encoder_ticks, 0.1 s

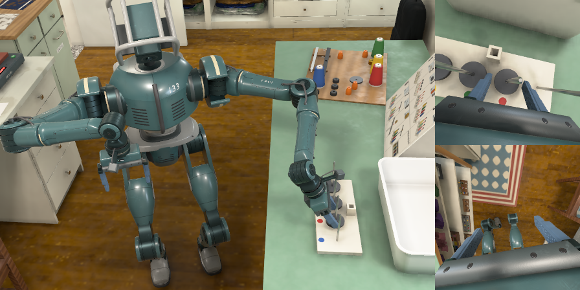R joints 111 41 -89 111 -70 98 -108, 392 -140 209, 0 0 -100, 0 -100 0, 110. L joints 97 53 -112 80 -113 80 102, 556 456 45, 16 48 -86, 94 -34 -1, 64. Torso joints 308. Base. Camera 1465 -52 1168, -76 14 -63, 23 97 -7
3306,2510,1035,3312,1250,3159,818,110,3153,2648,775,2961,759,2962,3213,64,308,0,0,2048

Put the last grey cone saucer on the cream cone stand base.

3306,2510,1035,3312,1250,3159,818,110,3205,2659,798,2982,779,3025,3187,64,308,0,0,2048
